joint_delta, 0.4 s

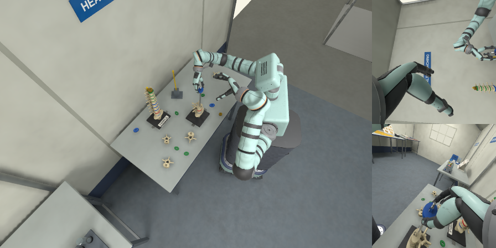R joints 80 43 -26 95 136 -109 45, 483 -49 1067, -37 19 -91, 43 90 2, 26, tips 13 14 104, 13 66 105, 6 38 52. L joints 120 87 -30 118 122 -86 23, 382 162 1367, 83 -5 -56, -23 88 -42, 81, tips 13 10 103, 18 -89 104, 3 -90 105. Torso joints 177. Base. Camera 389 714 2056, 12 -45 -89, -98 -20 -4

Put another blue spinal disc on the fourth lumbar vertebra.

R363454513542387532430486t501509499i501491499m500500501 L496502501502499503499500 T501
